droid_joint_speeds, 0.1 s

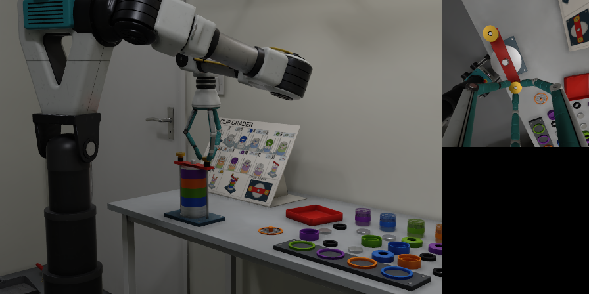R joints 61 43 -73 125 71 -99 150, 466 -124 1003, 0 0 -100, 30 -95 0, 25, tips 0 -18 199, 17 9 199, -16 10 199. Torso joints 498. Base. Camera -1041 -951 1283, 88 45 -14, 46 -89 -1

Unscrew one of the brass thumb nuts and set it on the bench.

[0.12, 0.03, -0.15, 0.00, 0.04, 0.11, -1.81, 0.94, 0.000, 0.000, 0.000, 0.000, 0.000, 0.000, 0.000, 0.000, 0.000, 0.000, 0.000, 0.000, 0.00]
